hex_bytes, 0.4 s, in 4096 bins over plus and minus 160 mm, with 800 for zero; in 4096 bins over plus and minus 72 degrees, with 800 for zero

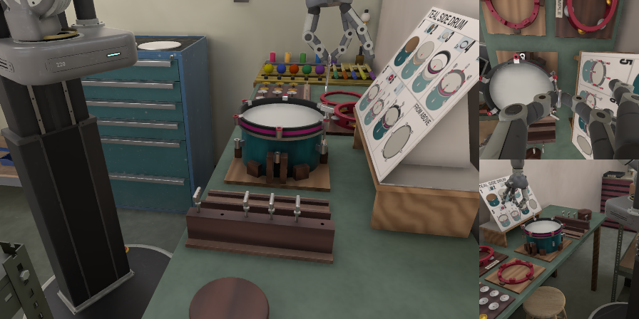R 228 186 927, 10 99 -3, 97 -10 -20, 2, tips 0 -14 175, 30 95 176, 0 11 177, -30 95 176. Base. Camera 468, -1 47 88, 100 2 0

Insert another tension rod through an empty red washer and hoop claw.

7FE7F3847800800800FF1800800800800800800800800800800800800800800800
